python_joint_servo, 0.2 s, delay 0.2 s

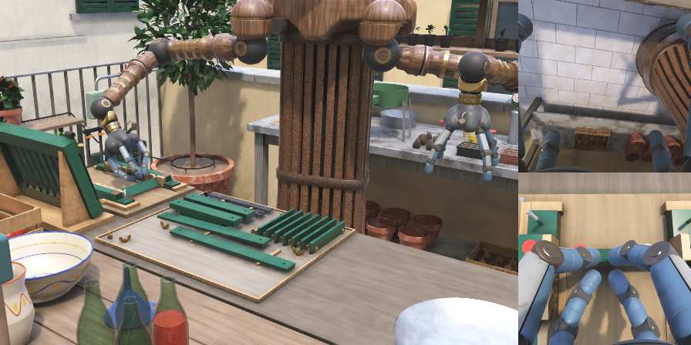R joints 107 87 -116 104 123 -62 40, 411 -547 77, 16 61 -78, 55 -71 -44, 22, tips 0 -21 178, 20 -1 178, 0 20 178, -20 1 178. L joints 105 81 -83 130 87 -101 154, 395 548 244, 0 0 -100, 63 -77 0, 195, tips 0 110 179, 110 0 179, 0 -110 179, -110 0 179. Torso joints 398. Base. Camera 2086 582 728, -89 -35 -31, -37 93 1
right.servo_j([1.862, 1.512, -2.017, 1.817, 2.147, -1.084, 0.699])
right.gripper.move(0.022)
right.move_thumb(0.000, -0.021, 0.178)
right.move_index(0.020, -0.001, 0.178)
right.move_middle(0.000, 0.020, 0.178)
right.move_ring(-0.020, 0.001, 0.178)
left.servo_j([1.826, 1.418, -1.454, 2.269, 1.526, -1.761, 2.688])
left.gripper.move(0.195)
left.move_thumb(0.000, 0.110, 0.179)
left.move_index(0.110, 0.000, 0.179)
left.move_middle(0.000, -0.110, 0.179)
left.move_ring(-0.110, 0.000, 0.179)
torso.move(0.398)
base.move(0.000, 0.000, 0.000)

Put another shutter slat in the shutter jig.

right.servo_j([1.802, 1.620, -2.040, 2.054, 2.025, -0.911, 0.974])
right.gripper.move(0.025)
right.move_thumb(0.000, -0.023, 0.179)
right.move_index(0.022, 0.000, 0.179)
right.move_middle(0.000, 0.022, 0.179)
right.move_ring(-0.022, 0.000, 0.179)
left.servo_j([1.826, 1.412, -1.465, 2.269, 1.514, -1.756, 2.686])
torso.move(0.404)
